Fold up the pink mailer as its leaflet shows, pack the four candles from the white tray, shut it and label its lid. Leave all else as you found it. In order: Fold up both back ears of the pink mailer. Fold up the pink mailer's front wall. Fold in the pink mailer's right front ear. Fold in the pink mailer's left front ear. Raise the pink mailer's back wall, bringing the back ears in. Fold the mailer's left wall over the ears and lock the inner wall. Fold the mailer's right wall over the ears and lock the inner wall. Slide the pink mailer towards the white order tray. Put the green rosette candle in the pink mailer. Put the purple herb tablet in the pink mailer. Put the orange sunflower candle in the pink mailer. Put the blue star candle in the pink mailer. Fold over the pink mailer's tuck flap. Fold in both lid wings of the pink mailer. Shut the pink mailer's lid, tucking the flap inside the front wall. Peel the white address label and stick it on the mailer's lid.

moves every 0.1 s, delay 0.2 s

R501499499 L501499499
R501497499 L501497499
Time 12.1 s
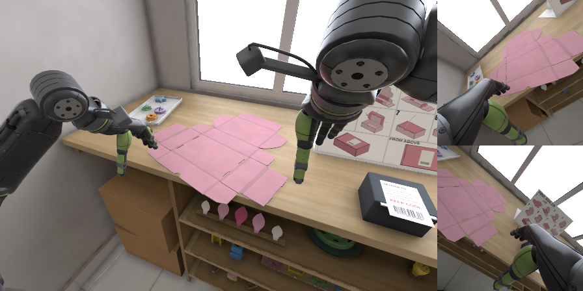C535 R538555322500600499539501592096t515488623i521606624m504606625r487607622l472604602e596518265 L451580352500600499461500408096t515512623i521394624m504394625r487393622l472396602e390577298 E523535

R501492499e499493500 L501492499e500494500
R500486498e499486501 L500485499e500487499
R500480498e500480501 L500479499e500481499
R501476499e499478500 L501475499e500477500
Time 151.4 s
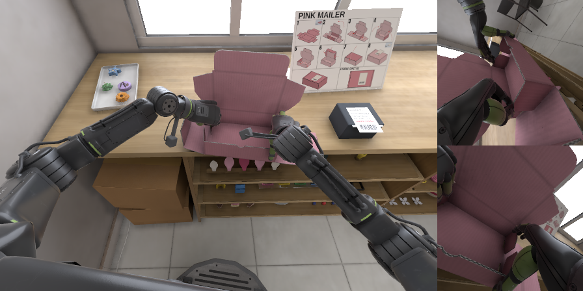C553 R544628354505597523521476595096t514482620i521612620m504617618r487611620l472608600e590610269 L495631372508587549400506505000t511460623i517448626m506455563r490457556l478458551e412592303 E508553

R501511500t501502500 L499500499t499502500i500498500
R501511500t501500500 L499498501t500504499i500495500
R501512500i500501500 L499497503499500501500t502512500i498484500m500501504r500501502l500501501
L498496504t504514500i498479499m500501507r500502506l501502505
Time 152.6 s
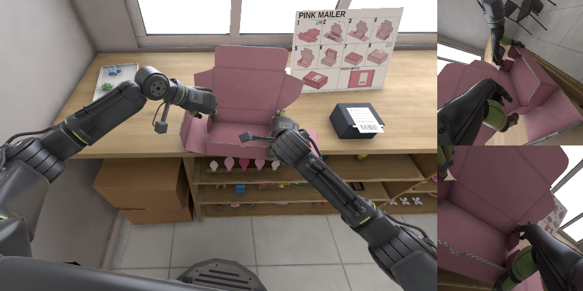C553 R544630354505597526521474594096t515483620i521612620m503628614r488610620l472607600e590611268 L490615368506591541400505504014t515473624i515432626m506457574r490461565l479462558e408584305 E508553

R501514499t500504501 L495486498483500502500
L494487499482500503500
L494487499482500503500
L494488499483500502500
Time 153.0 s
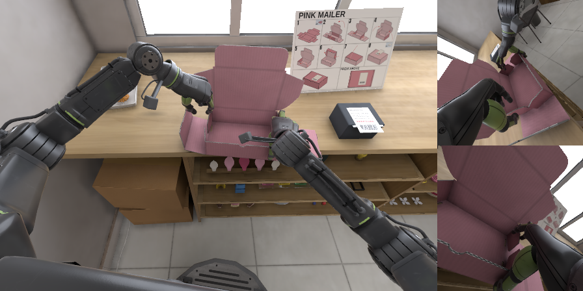C553 R544630354505596526521473594096t515485620i521610620m503628614r488610620l472607600e590611268 L487608365503598517400502504014t515474624i515432626m506457574r490460566l478461559e411579310 E508553

L496492499488500501500
L499497500495500501500
hold
hold
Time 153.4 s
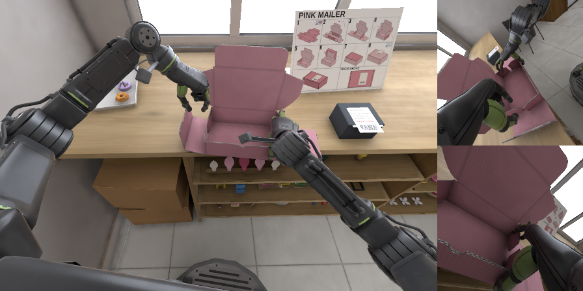C553 R544630354505596526521473594096t514486620i521610620m503628613r488610620l472607600e590611267 L484605364501600500400501503014t515474624i515432626m506457574r490460566l478461559e415575313 E508553

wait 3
L502501503
hold
L502501502
hold
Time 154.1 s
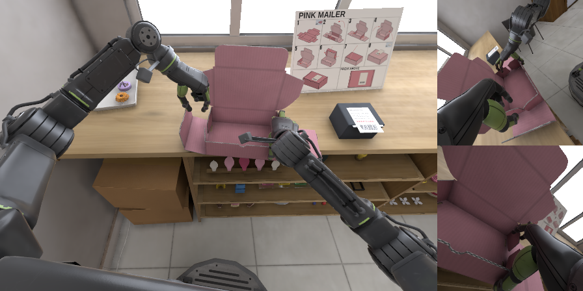C553 R544630354505596526521473594096t514486620i521610620m503628613r488610620l472607600e590611268 L485605365500600500400500503014t515474624i515432626m506457574r490460566l478461559e416575313 E508553

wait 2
Lt500502501i500497501m500500502
Lt500512503i500487502m499499514r500502507l501501503
Lt500525502i502476501m498483537r499495532l502504516
Lt501529499i502470498m498452547r495466553l498486541
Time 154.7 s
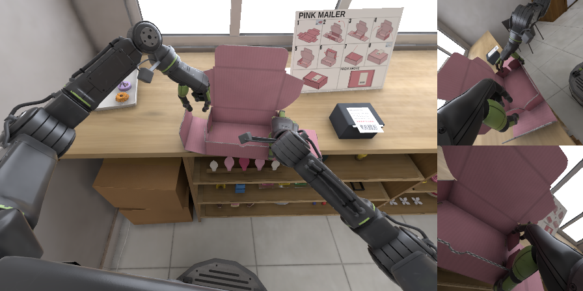C553 R544630354505596526521473594096t514486620i521610620m503628613r488610620l472607600e590611267 L485605365500600500400500503020t514477625i515427627m506458578r490460568l479461560e416575313 E508553

Lt501526496i505477497m499441534r499442545l493452544
Li505487497m500454513r499445522l492439526
Lt500508498m500480500r500470504l495450500
Lm500493499r500486498l500480494
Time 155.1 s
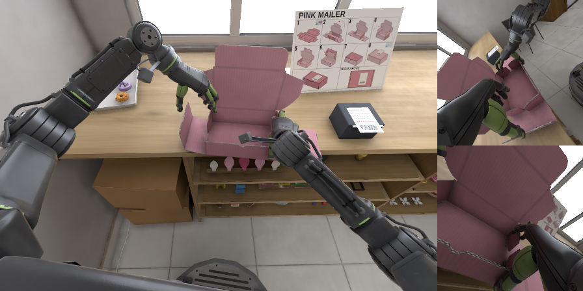C553 R544630354505596526521473594096t514486620i521610620m503628613r488610620l472607600e590611267 L485605365500600500400500503096t515509623i520396625m504400626r488409623l473420610e416575313 E508553

Li500499500r499491498l500492496
L493501502499501498500t500482501i500516501m500512500r499508499l500512504
L478504504499502493500m500512500l500511504
L467507506499503490500t500485501m500512500r500511500l500508503
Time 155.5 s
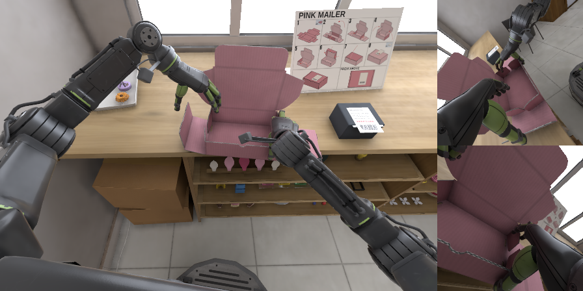C553 R544630354505596526521473594096t515486620i521610620m503628613r488610620l472607600e590611268 L484605365501600500400501504095t515508624i521399625m504397625r487397622l472402606e415575313 E508553

L464507507499504489500t500489500i500511500m500512500r500511500l500507501
L466507507499504489500i500505500m500512500r500511500
L466507507499504490500i500505500m500506500r500510500e490501493
L469507506499503491500i500503500m500505500r500505500
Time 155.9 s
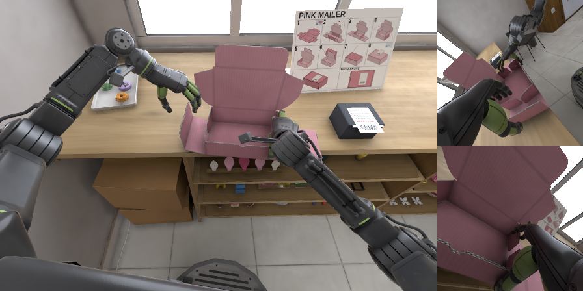C553 R544630354506596526521473594096t514486620i521610620m503628613r488610620l472607600e590611267 L469608367518598498402518509059t515489624i521416626m504415625r487414622l473416609e409579308 E508553

L476508505499503491500t500496500i500503500m500501500
L484509503499502493500t500499500m500503500
L492510502499501494500t500494500i500503500
L498511502499501495500t500501500i500501500
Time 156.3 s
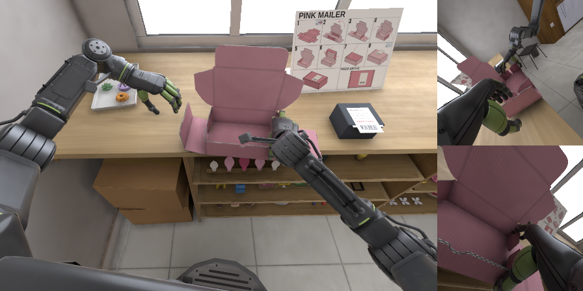C553 R544630354506596526521473594096t514486620i521610620m503628613r488610620l472607600e590611267 L458612369531595496406531513052t515486624i521419625m504418625r487419622l472417610e407580306 E508553

L502511501499500496500
L504511500499500497500i500499500
L504511500499500496500
L504511500499500496500
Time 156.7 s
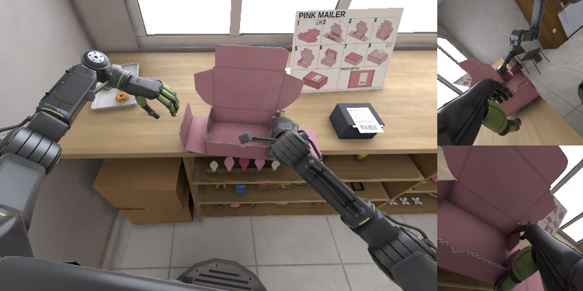C553 R544630354506596526521473594096t514486620i521610620m503628613r488610620l472607600e590611267 L458617369538592494408538513051t515486624i521420625m504420625r487419622l472417610e409582306 E508553

L504511500499500496500
L504511501500500496500
L504511500500500496500
L504509500499500497500
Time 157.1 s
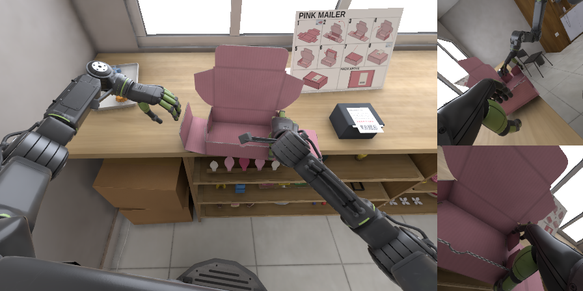C553 R544630354506596526521473594096t514486620i521610620m503628613r488610620l472607600e590611267 L460621369544590494411544513052t515486624i521420625m504420625r487419622l472417610e411585306 E508553

hold
hold
hold
hold
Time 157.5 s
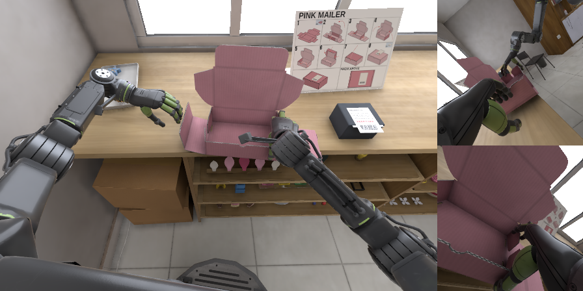C553 R544630354506596526521473594096t514486620i521610620m503628613r488610620l472607600e590611267 L461624369546588493413547512052t515486624i521420625m504420625r487419622l472417610e412586306 E508553

hold
R502513497
R501513495
R501513495
R501512496
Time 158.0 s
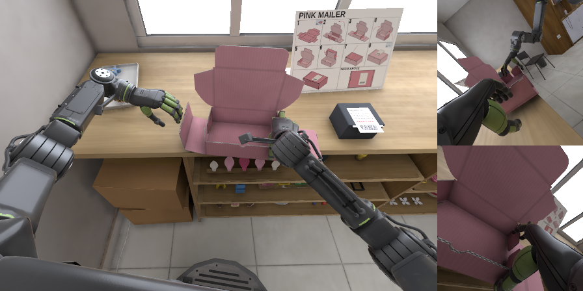C553 R544631354506596526521473594096t515487621i521610620m503628613r488610620l472607600e590611267 L460624369546588493413547512052t515486624i521420625m504420625r487419622l472417610e412586306 E508553

R502512497
hold
hold
L506504500500499499500
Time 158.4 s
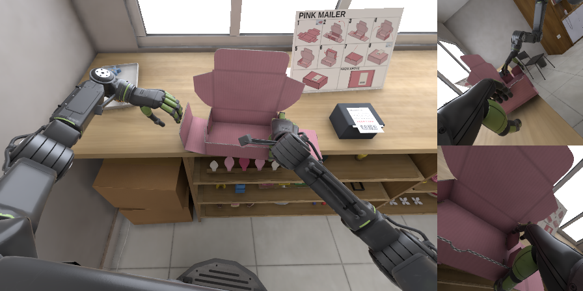C553 R544631353506596526521474594096t515487621i521610620m503628613r488610620l472607600e590611266 L460623369546588493413547512052t515486624i521420625m504420625r487419622l472417610e412586306 E508553

R501512498 L511508500500498498500
L514506500500498497500
L516501499500498497500
L518498498500499497500
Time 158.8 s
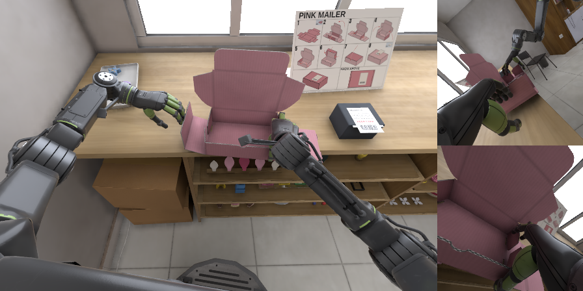C553 R544631353506596526521473594096t515487621i521610620m503628613r488610620l472607600e590611266 L464626369549587494414549510052t515486624i521420625m504420625r487419622l472417610e413588305 E508553

R502512498 L519498498500500497500
L520499499500500497500
L518499499500500498500e503503500
L512499499500500499500e500501500
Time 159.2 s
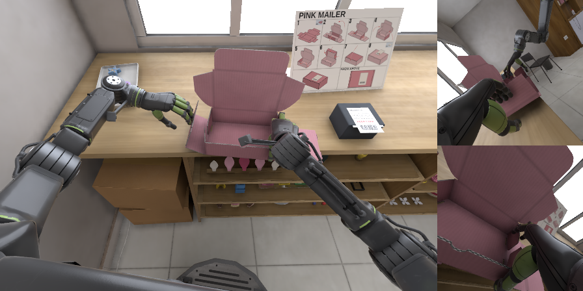C553 R544631353506596526521473594096t515487621i521610620m503629613r488610620l472607600e590611266 L472625368553584494416553510051t515486624i521420625m504420625r487419622l472417610e415591304 E508553

Li500499500
R501512499
hold
Lt500499500i500501500r500501500l500502500
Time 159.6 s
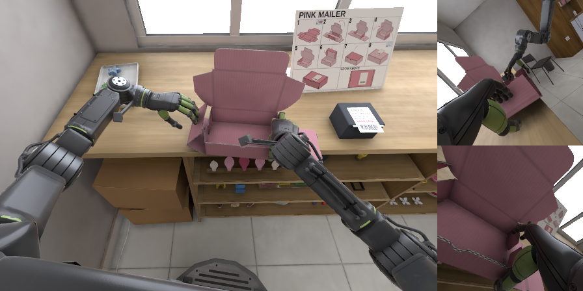C553 R544631353506596526521473594096t515487621i521610620m503629613r488610620l472607600e590611266 L475625367554584494417554510051t515486624i521420625m504420625r487419622l472417610e415591305 E508553

L505501500499500498500t500494500i500503500m500502500
L509502500499500496500t500492500i500504500
L511501499499500495500t500501500i500499500m500501500
L511501499499500496500t500501500i500501500r500503500l500502500
L511500500i500499500m500502500
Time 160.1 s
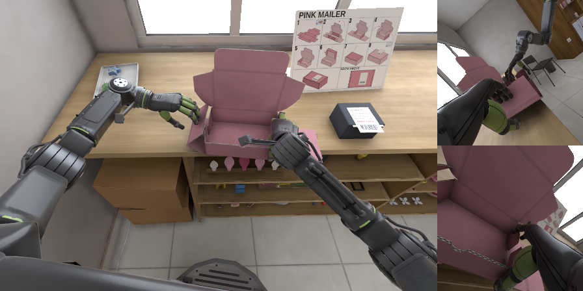C553 R544631353506596526521473594096t515487621i521610620m503629613r488610620l472607600e590611266 L477625367558582494419558509043t515481624i521424625m504422625r487420622l472419610e417593305 E508553

L512498500i500501500
L512496499501500502500m500502500
L511496499501500504500r500501499l500501500
L510495499500500505500t500495500i500503500m500501500
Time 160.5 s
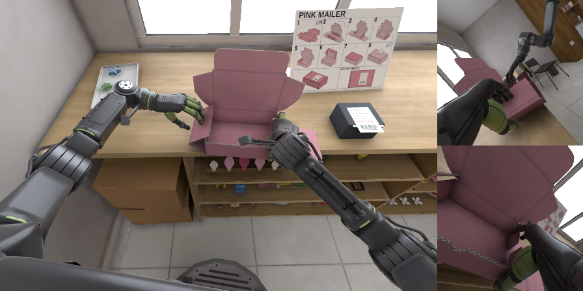C553 R544631353506596526521473594096t515487621i521610620m503629613r488610620l472607600e590611266 L482624367560580493420560509044t515483624i521423625m504424625r487423622l472421610e418594305 E508553

L511495500500500505500t500499500i500501500m500500501r500501500
L512496500501500505500
L513497500501499506500i500499500
L512497499500500506500m500499500
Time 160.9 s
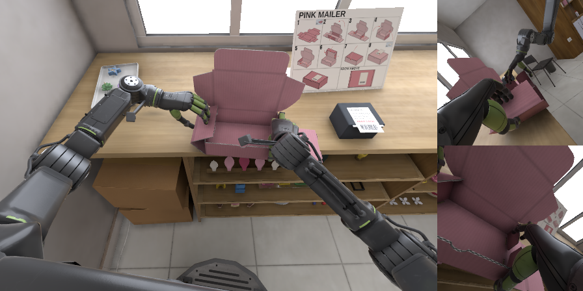C553 R544631353506596526521473594096t515487621i521610620m503629613r488610620l472607600e590611266 L486622366554584494416554509042t515482624i521425625m504425625r487424622l472421609e418593305 E508553

L512498499500500505500t500499500l500501500
L513499499501500506500t500498500m499500500
L512500499501500507500
L513500499501500509500
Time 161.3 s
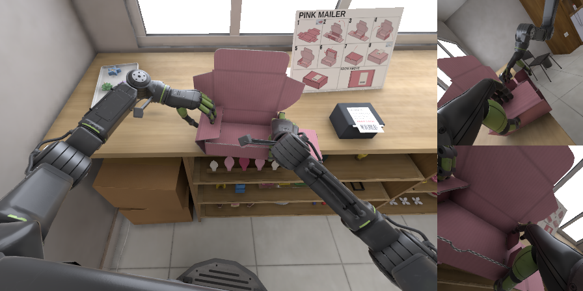C553 R544631353506596526521473594096t515487621i521610620m503629613r488610620l472607600e590611266 L490622366546589495412546509044t515483624i521425625m504424626r487424622l472422609e419591306 E508553

L512501500501500509500m500500499
R502512499 L508501500501500506500t500497500
hold
hold
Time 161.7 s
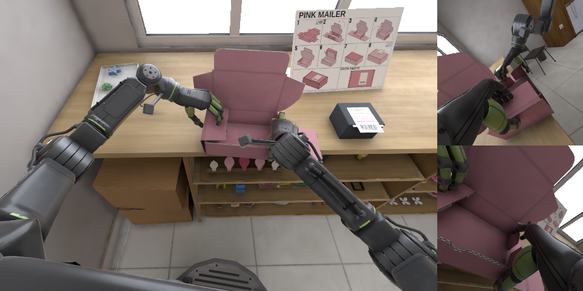C553 R544631353506596526521473594096t515487621i521610620m503629613r488610620l472607600e590611266 L495622365535594496407535510044t515483624i521425625m503424625r487424622l472422609e421589308 E508553

Lm501501500
L502500500500500501500m501500501r500504500l500503500
L504502499500500509500t501492499i500504500m500501500r500505500l500505500e500490505
L505504498501500517500t501485497i500507499m500503499
